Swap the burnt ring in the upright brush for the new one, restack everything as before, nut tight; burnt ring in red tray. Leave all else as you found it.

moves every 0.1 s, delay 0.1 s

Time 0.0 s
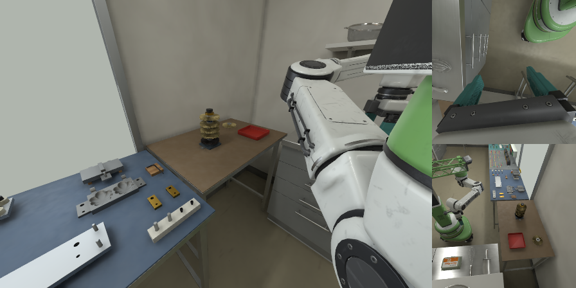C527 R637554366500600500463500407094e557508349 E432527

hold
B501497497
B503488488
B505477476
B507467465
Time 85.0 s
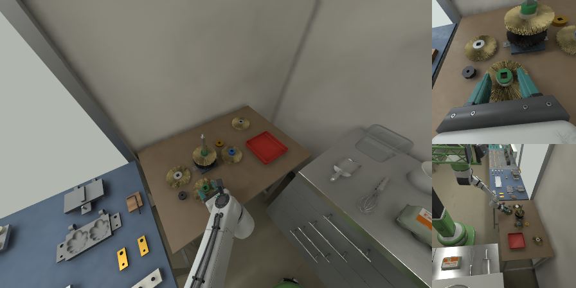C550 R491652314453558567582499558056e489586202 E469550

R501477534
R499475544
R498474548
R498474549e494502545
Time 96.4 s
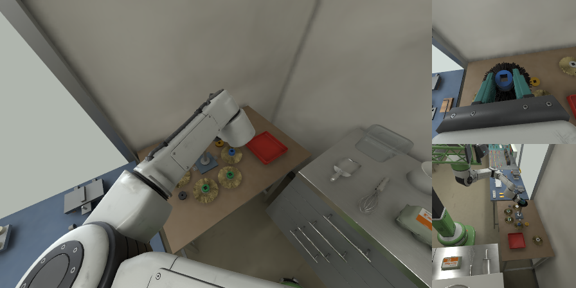C550 R487597355453558567582500557039e468553246 E469550

R529499508500502501500
R539505511500503501500
R548509513500503500500
R552512514500503500500
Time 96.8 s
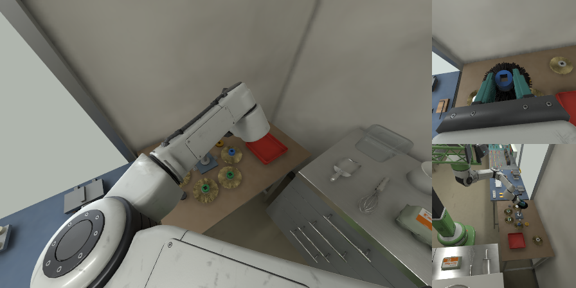C550 R498596358455557568583500555039e471554255 E469550

R551515514500503500500e521520537
R550519514500503500500
R549523514500504500500
R547527513500504500500
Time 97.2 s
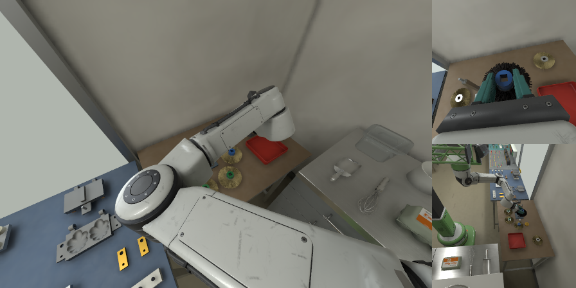C550 R520602364458558570586500551039e479561271 E469550

R544531511500504500500
R542534511500504500500
R541536511501503499500
R540537511501503499500
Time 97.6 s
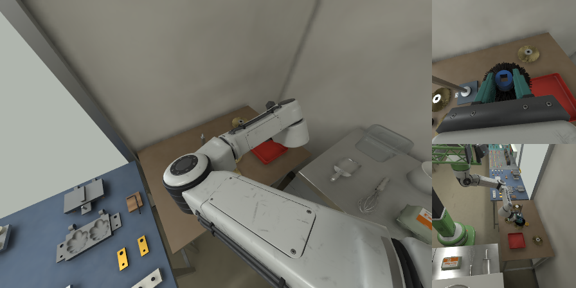C550 R539615370462558572589501546039e491570283 E469550

R540537510500504500500
R539536510500504500500
R539535510500504500500
R534531508500503500500
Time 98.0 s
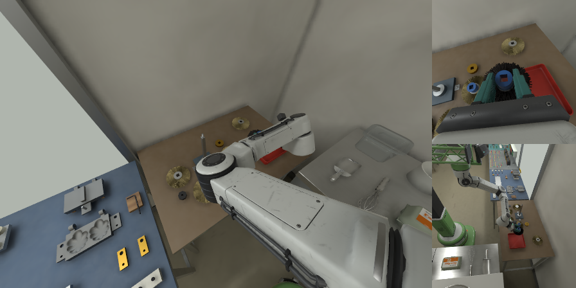C550 R556631374466557574591500542039e505579290 E469550

R528525507500502500500
R519517505500502500500
R512510502
R505504501
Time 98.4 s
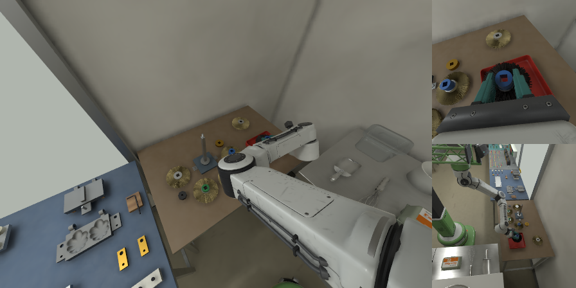C550 R568643377468557575592500539039e516585294 E469550

hold
hold
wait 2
R501504500
R502511501
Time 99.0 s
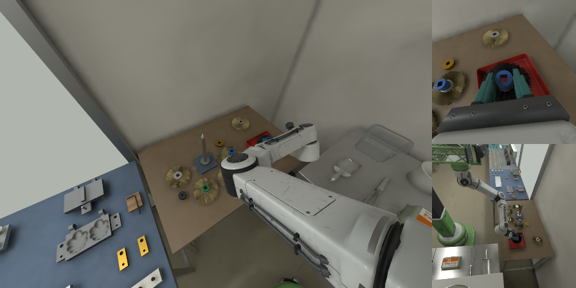C550 R570644378468557575592500538039e517585295 E469550

R503519502
R504523502
R503520501
R502513500
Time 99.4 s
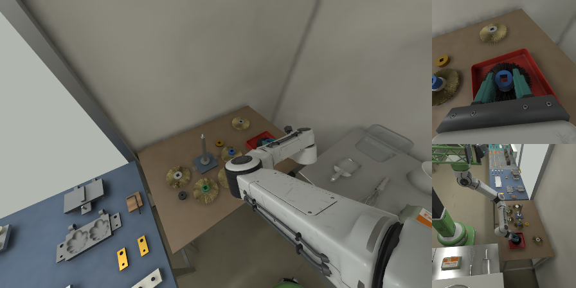C550 R571651379468557575592500539039e521588294 E469550

R500506500
hold
hold
R500500500
R500500500500500500517
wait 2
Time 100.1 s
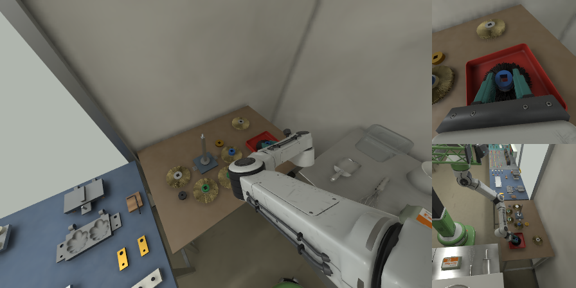C550 R571655379469557576592500538039e523589294 E469550

hold
hold
R500499500
R500498499
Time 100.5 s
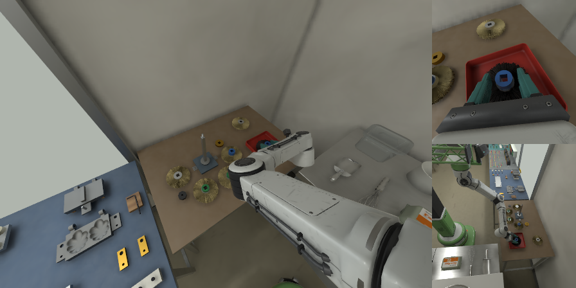C550 R571655379469557576592500538056e523589294 E469550

R502495495
R504492490
R505487488
R502483491
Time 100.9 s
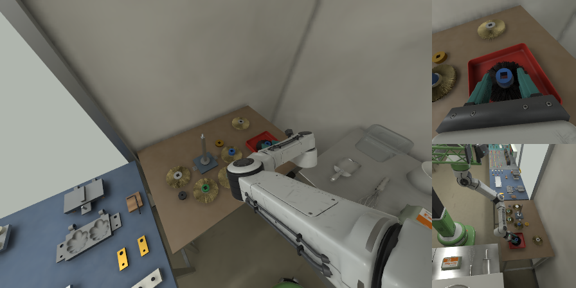C550 R572652376469557576592500538056e522589294 E469550

R496481505500499500500
R489481519
R483479530
R479477536
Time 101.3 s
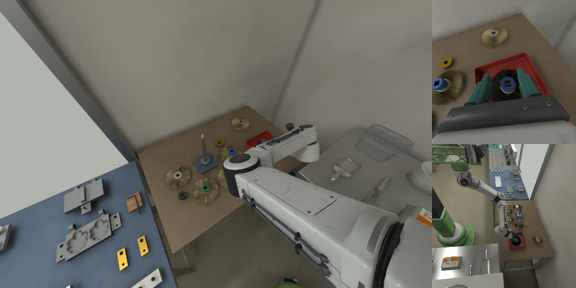C550 R570644380468557575592500539056e519586295 E469550

R477476539500499500500
R477476539
R477476539
R478476539
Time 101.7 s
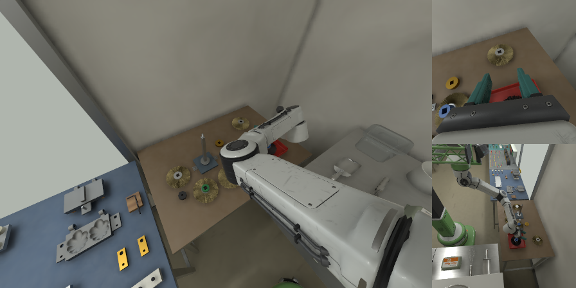C550 R560634397467557575592500540056e517578300 E469550

R478476539500499500500
R478476539
R479477537
R480478534
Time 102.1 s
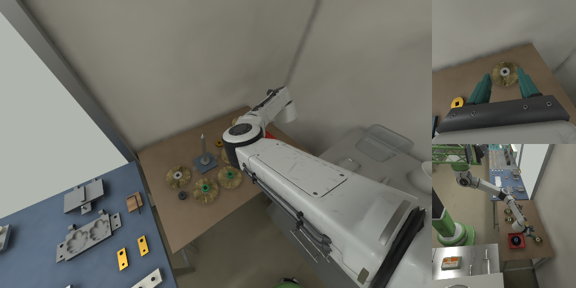C550 R550624413466558575591500541056e519570306 E469550

R485484526
R490489516
R496495507
hold
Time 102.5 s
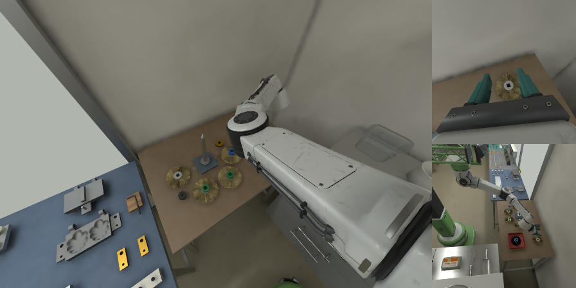C550 R545618423466558575591500541056e521564310 E469550

hold
hold
R500501500
R500506500e500506500
R500514500e500514500
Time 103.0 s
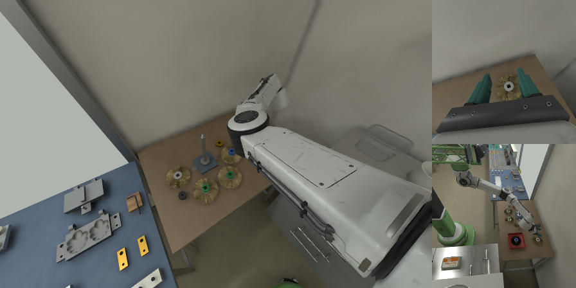C550 R545619423466557575591500541056e522563310 E469550

R500521499e501520500
R500524500e502521500
R500522500e501521500
R500520500e500521500
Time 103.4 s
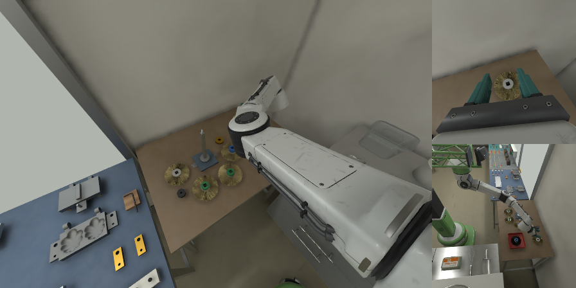C550 R545620423467557575591500541056e522563310 E469550

R500520500e500521500
R500520499e500521500
R500520499e500519500
R500517500e500517501
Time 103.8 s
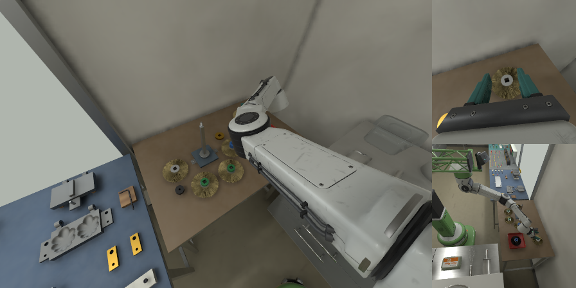C550 R545620423466557575591500541056e522563310 E469550

R501518500e500519501
R500519500e500521500
R500519500e500520500
R500514500e498517500
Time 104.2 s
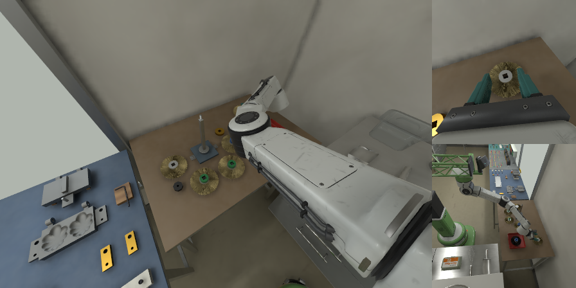C550 R545620423466557575591500541056e522563310 E469550

Re497510500
hold
R500499500
hold
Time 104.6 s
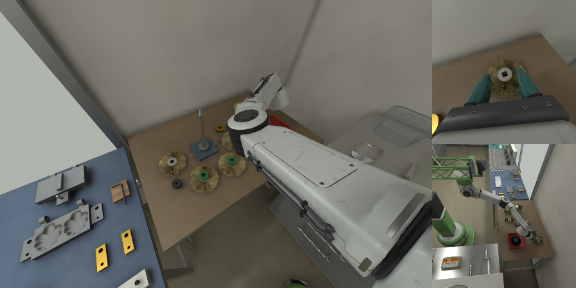C550 R545618423467557575591500541056e521563311 E469550

hold
R499504503
R496508507500499499500
R494514512
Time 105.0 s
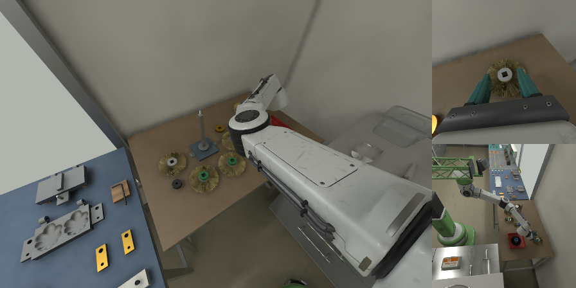C550 R544619424466558575591500541056e522563311 E469550

R493517515500500500460
R494515514501500500460
R495510509501500500460
R497505504500500500460
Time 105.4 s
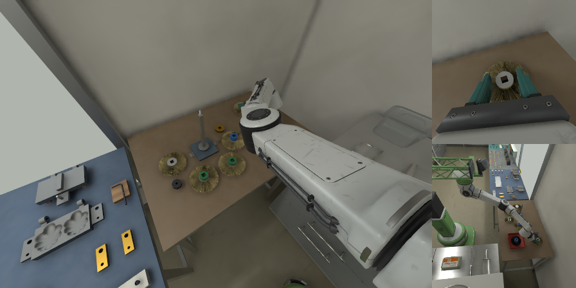C550 R541626430466557575591499542050e529564313 E469550

R499501501500500500460
R500500500500500500490
R500500500500500500490
R500500500500500500490
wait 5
R500498500
R500493500e500493500
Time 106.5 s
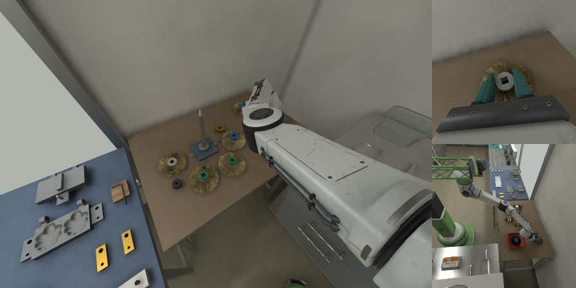C550 R541627431466557575591499542039e531564314 E469550

R500485500e501485500
R500477500e500478500
R501473500e498476500
R500472500e497477500
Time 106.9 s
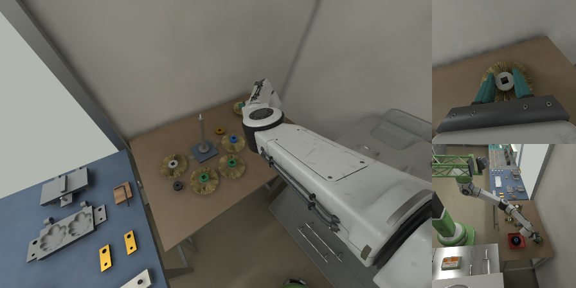C550 R541626431466557575591499542039e531564314 E469550

R500476499e498478500
R500479499e500479500
R500479500e501479500
R500478500e501478500
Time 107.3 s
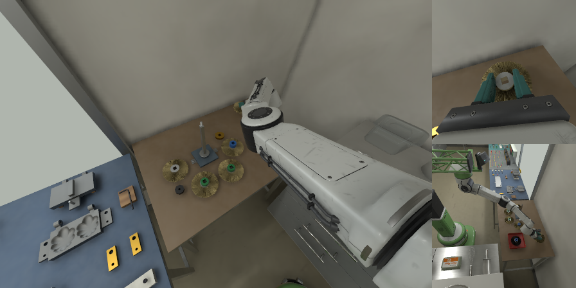C550 R541625431466557575591499542039e530563314 E469550

R500477500e500478500
R500478500e500478500
R500480500e501479500
R500484500e504481500
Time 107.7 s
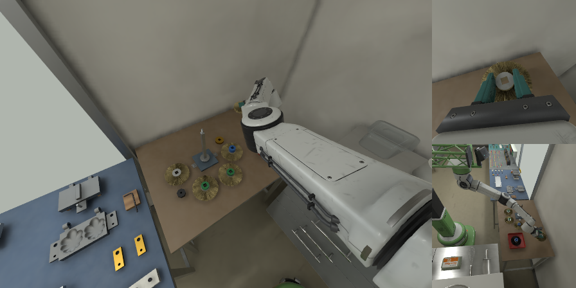C550 R541625431466557575591499542039e530563314 E469550

R501492499e503489500
hold
hold
hold
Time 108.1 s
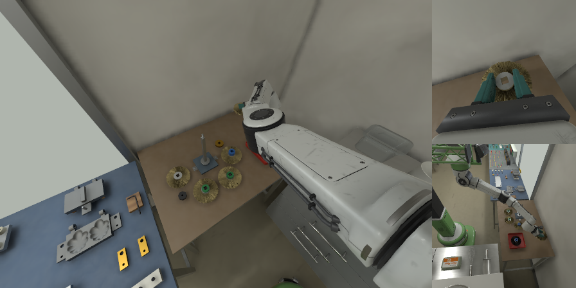C550 R541627431466557575591499542039e532564314 E469550

R500498500
hold
R497496496
R493493490500500501500
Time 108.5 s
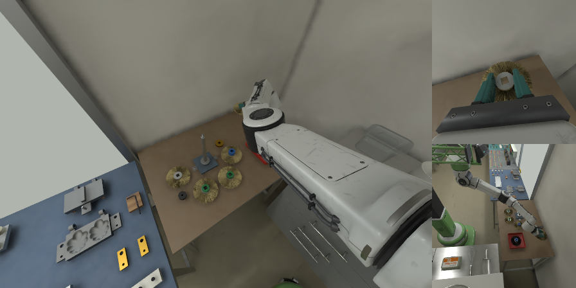C550 R541627431466557575591499542039e531564314 E469550

R485486481
R479480471500501500500
R473475463
R472474460
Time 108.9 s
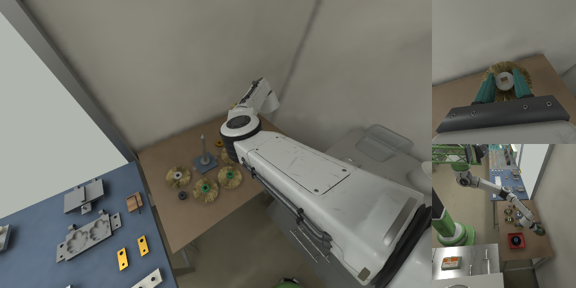C550 R534620421466557575591500541039e517565308 E469550

R471473459500501500500
R470472459
R470472459
R471472460499501500500
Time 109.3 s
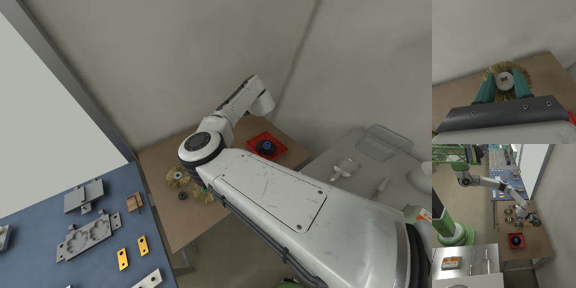C550 R522609404467557575592500540039e496563293 E469550

R471473460
R470474459
R470477458500501500500
R468481456
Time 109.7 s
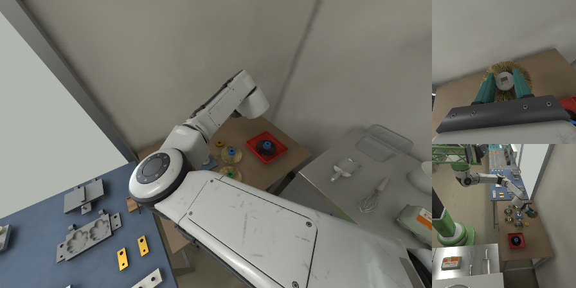C550 R509598386468557575592500539039e481559276 E469550

R467488455
R467494455500501500500
R468502456
R470507458500501500500
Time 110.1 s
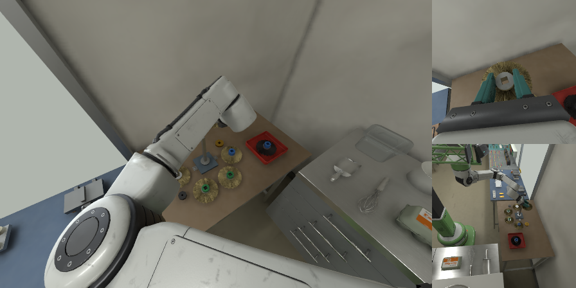C550 R496594367469557576593500537039e471555255 E469550

R477509467
R484507479
R492505490
R497502496
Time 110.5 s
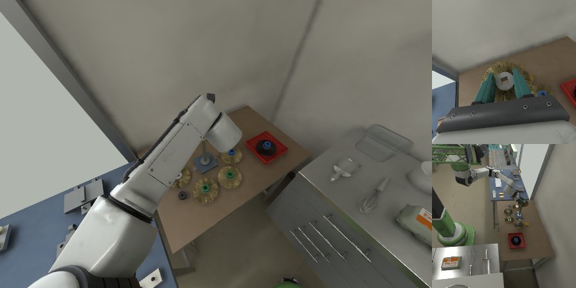C550 R487597355470557576593500537039e468554237 E469550

hold
hold
R500503500
R501509500
R501516499
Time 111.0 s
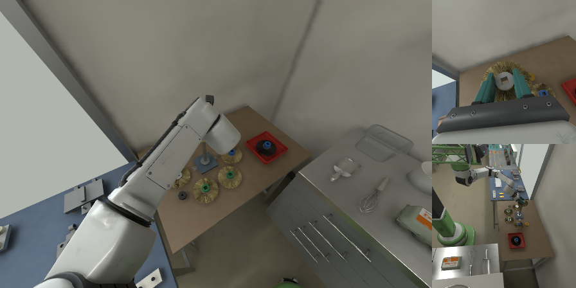C550 R486598354470557576593500537039e468554235 E469550

R500520499
R500524500
R500526500
R500533500
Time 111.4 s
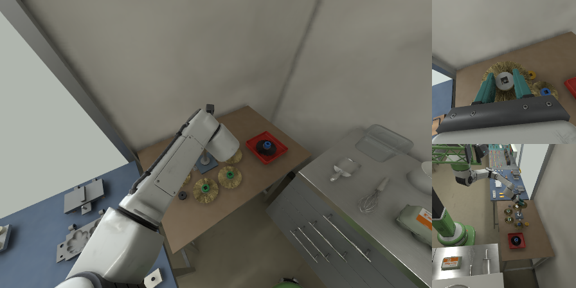C550 R486606354470557576593500537039e469560235 E469550

R500540500
R500546500500500501500
R499548500e514530498
R499547500
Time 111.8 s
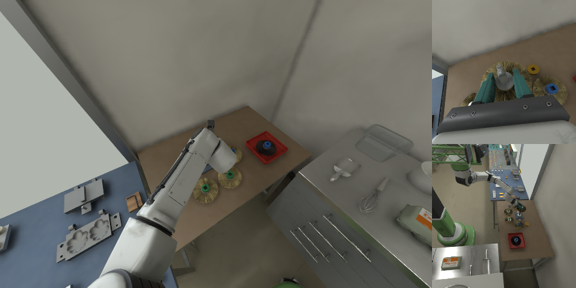C550 R486623354470557576593500537039e473569235 E469550

R500546500
R500541499
R500534499
R500523499
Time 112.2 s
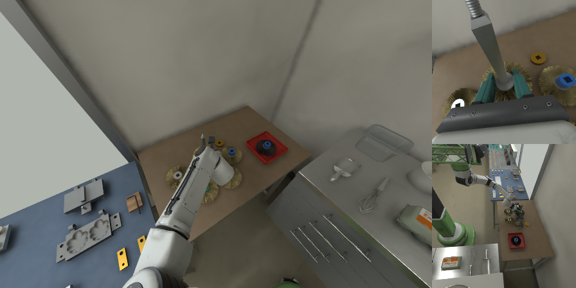C550 R486643354470557576593500537039e479580235 E469550

R500514500
R500506500
hold
hold
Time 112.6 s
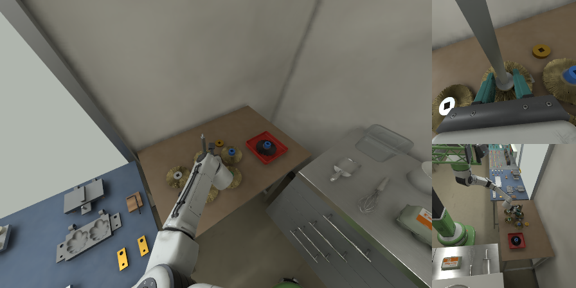C550 R486650354470557576593500537039e481583236 E469550

R500500500500500500517
hold
hold
hold
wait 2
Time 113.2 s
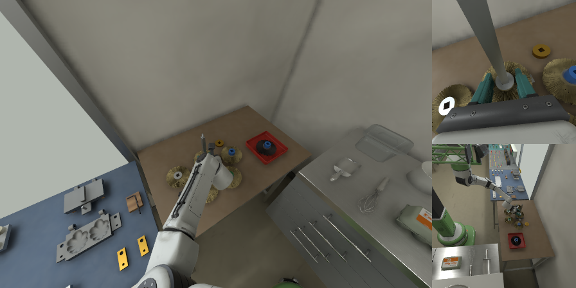C550 R486650354470557576593500537052e481584235 E469550

R500499499
R502495493e500500492
R506490487e499499485
R512486483e499499482
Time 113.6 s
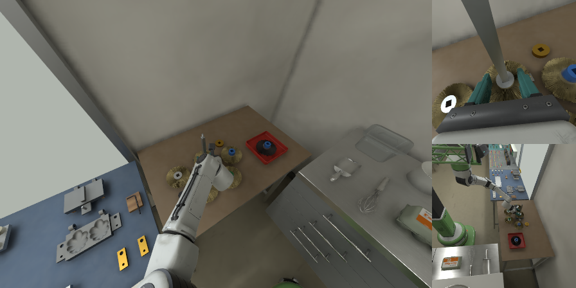C550 R487649352469557576593500537056e481584234 E469550

R519485483500500500494e501501483
R530489493e507509495
R541495505e513518509
R549499513e519525519
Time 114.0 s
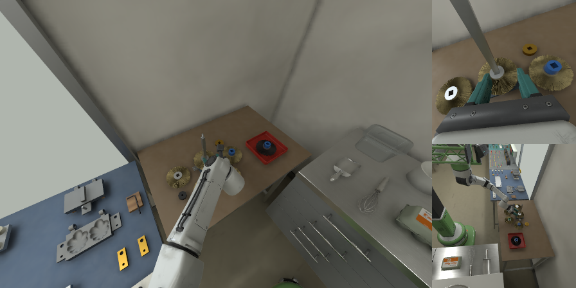C550 R497644348470557576593500537051e482585228 E469550

R552500516e524527524
R554500517e527527526
R555500516500499500500e529525527
R555500516e531524528
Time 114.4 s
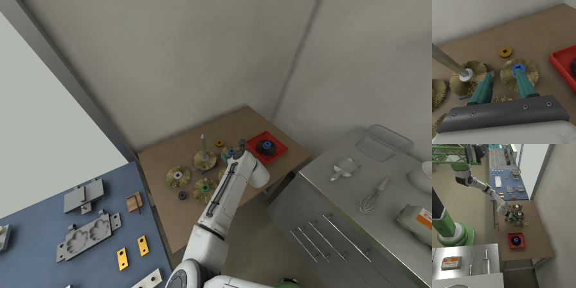C550 R519644355470557576593500537050e492595238 E469550

R555500516e534522528
R554500516e536521527
R554500516e538519527
R554501516e540517527
